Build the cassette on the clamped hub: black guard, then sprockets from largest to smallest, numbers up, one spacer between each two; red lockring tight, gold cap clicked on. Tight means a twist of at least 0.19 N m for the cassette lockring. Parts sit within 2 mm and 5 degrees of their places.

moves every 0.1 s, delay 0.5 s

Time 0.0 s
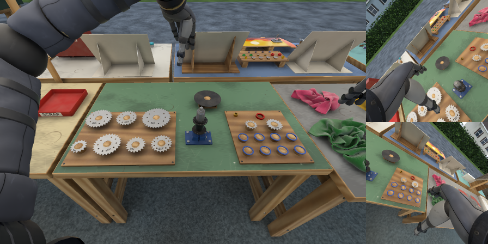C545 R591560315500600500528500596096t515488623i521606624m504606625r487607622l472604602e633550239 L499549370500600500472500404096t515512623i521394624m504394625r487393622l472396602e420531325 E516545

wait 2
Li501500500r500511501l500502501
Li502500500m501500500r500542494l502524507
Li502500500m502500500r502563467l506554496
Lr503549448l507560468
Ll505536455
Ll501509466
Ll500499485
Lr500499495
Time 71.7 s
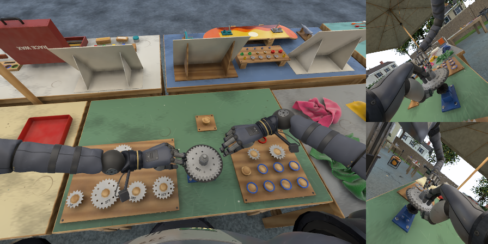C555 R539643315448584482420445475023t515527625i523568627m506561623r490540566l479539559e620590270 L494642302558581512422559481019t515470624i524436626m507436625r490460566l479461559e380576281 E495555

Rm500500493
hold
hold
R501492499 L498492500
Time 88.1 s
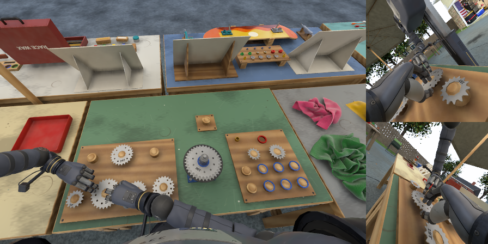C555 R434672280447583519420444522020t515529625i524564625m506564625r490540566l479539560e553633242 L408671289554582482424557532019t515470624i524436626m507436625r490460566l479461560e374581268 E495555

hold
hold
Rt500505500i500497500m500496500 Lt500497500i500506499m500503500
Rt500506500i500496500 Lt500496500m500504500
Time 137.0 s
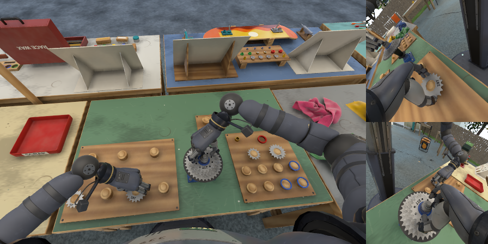C555 R517640308507596474410495457031t516516607i516579607m506544574r490541565l478540558e600594293 L451670287503600500400503507057t515488625i524417626m507414625r490458559l478460554e383609228 E495555

R500499500
hold
hold
R510500498500499500500e508494497 L500494499
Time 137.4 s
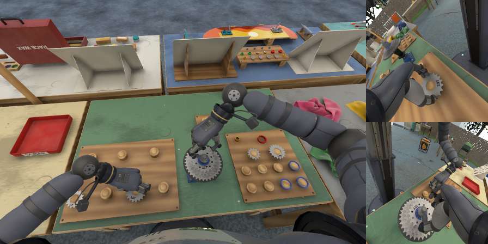C555 R517631308507596474410495457031t516516607i516579607m506544574r490540566l479539559e601591295 L451670287503600500400503507057t515488625i523417626m507414626r490457557l478458552e383609228 E495555

R522501496500498500500 L501486500
R533503494500498500500 L506476502500498500500
R542505493500498500500 L512469503500496500500
R546510492500498500500 L523467507500495500500l500499499
R546514492501497500500 L533469511500494500500
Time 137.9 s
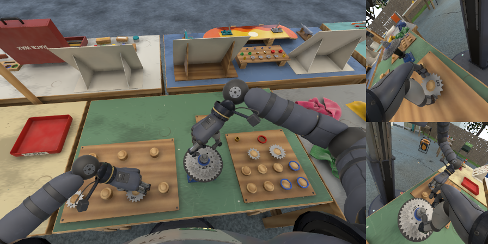C555 R517630308507596473410495457031t516516607i516579607m506544574r490540566l478539560e603590294 L451670287503600500400503507057t515488625i523417626m507414626r490457557l479459552e383609228 E495555

R546517492500497499500 L537470512500494500500
R545520493500497499500 L537470512500494500500
R544522493500497500500 L537470512500493500500
R544523492500497500500 L537470512500493500500
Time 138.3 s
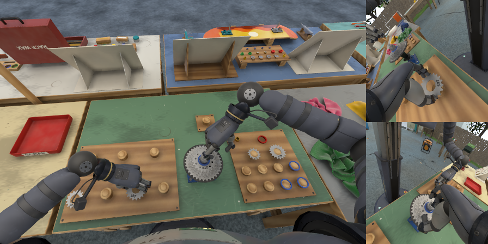C555 R533632306508596474411495454031t516516607i516579607m506544574r490540566l478539560e614585285 L455659288503600500400503503057t515488625i523417626m507414626r490457557l479459552e383609230 E495555

R544523492 L538471513500494500500
R544522493501498499500 L539474513500494500500
R544522493501497499500 L542479513500493500500
R543522493500497499500 L543483514500493500500
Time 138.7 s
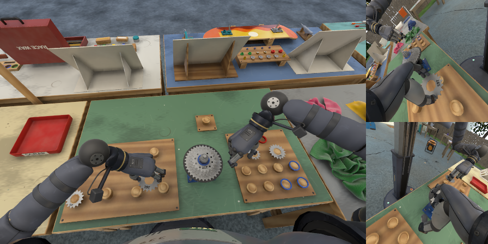C555 R556641302509596475414495450031t516516607i516579607m506544574r490540566l478539560e623580274 L473644294503600501400503492057t515488625i523417626m507414626r490457556l478458551e394617242 E495555

R543522492500497500500e505492493 L542489514500494500500
R543522492500497500500 L540495513501495500500
R539521494501498499500 L535498511501495500500
R534519494501498499500 L529499510500495500500
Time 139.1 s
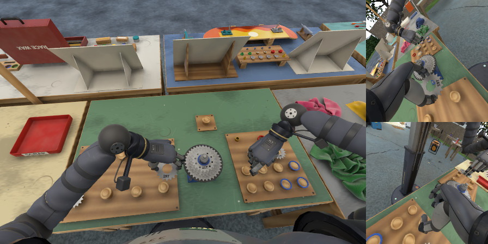C555 R576651299510597476416496446031t516516607i516579607m506544574r490540566l478539560e628576266 L491632300502600501402502482057t515488625i523417626m507414626r490457556l478458551e410623257 E495555

R526517495 L522501508500497499500
R517517496500499500500 L517503505e511498505
R509515498 L510508503501499500500
R503511500 L504512502
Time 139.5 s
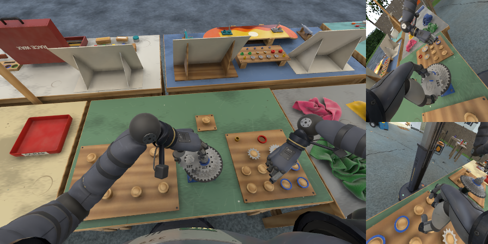C555 R594661296511597477418496443031t516516607i516579607m506544574r490540566l478539560e629573263 L508629306501600501404502473057t515488625i523417626m507414626r490457556l478458551e427624266 E495555

L500513500
L499510499
L499506499
R500500500
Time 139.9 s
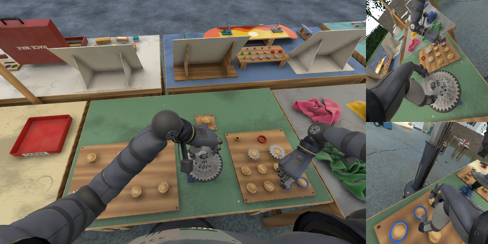C555 R603669294511597477419496442031t516516607i516579607m506544574r490540566l478539560e628576263 L516631309501600501405502470057t515488625i523417626m507414626r490457556l478458551e434624269 E495555

hold
L500500500
R500501500
R500505500 L499501499
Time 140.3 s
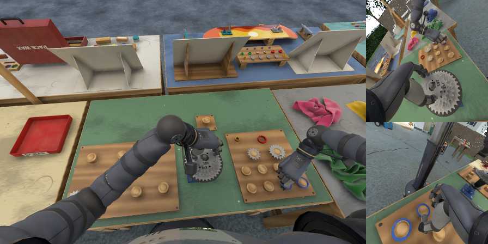C555 R603670294512597477419496442031t516516607i516579607m506544574r490540566l478539560e628577263 L516636309502600501405502470057t515488625i523417626m507414626r490457556l478458551e433625266 E495555

R500510499500500499500 L499502499
R500514500 L499503500
R500514501 L500504500
R500511500 L500505500
